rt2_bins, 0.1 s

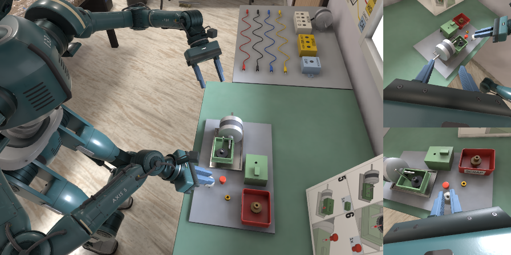R 572 -94 827, 66 30 -69, 41 -91 0, 15. L 544 201 943, 41 -59 -70, -82 -57 0, 60. Base. Camera 635 -497 1531, -16 63 -76, 98 18 -5

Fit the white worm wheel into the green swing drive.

0 130 138 141 128 128 130 255 128 128 128 128 128 128 116 128 128 128
